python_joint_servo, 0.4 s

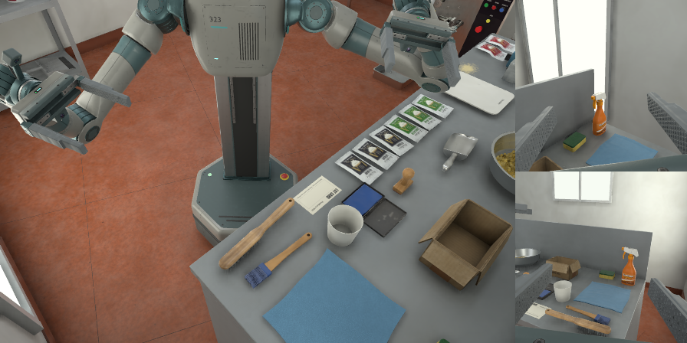R joints 46 33 3 105 -79 78 -19, 640 -219 346, 38 92 -7, 92 -38 -9, 128. L joints 28 65 22 142 58 -75 -134, 537 413 409, 99 -13 -9, -11 -98 16, 121. Torso joints 704. Camera 1172 110 815, -66 -3 -75, -4 100 0
right.servo_j([0.809, 0.573, 0.058, 1.840, -1.385, 1.358, -0.339])
right.gripper.move(0.128)
left.servo_j([0.482, 1.139, 0.390, 2.486, 1.013, -1.310, -2.331])
left.gripper.move(0.121)
torso.move(0.704)

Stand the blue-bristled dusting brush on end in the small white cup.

right.servo_j([0.811, 0.573, 0.057, 1.839, -1.385, 1.358, -0.338])
left.servo_j([0.549, 1.118, 0.047, 2.388, 1.051, -1.164, -2.608])
left.gripper.move(0.095)
